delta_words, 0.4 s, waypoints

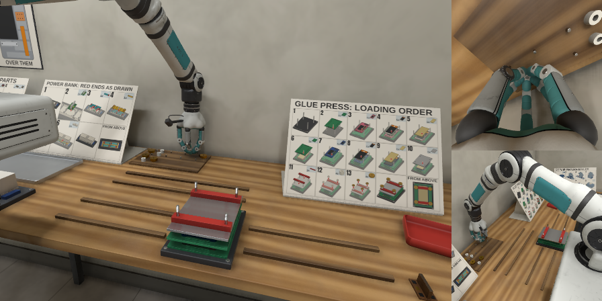R -118 320 942, 0 100 0, 18 0 98, 10, tips 0 -12 148, 12 -4 147, 8 11 147, -8 11 147, -12 -3 146. Base. Camera 361, 1 32 95, 100 -4 0

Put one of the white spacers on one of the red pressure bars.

R right 7 up 55 near 19 close 10t500513493i485506490m489485490r511485489l514503491 B500500500
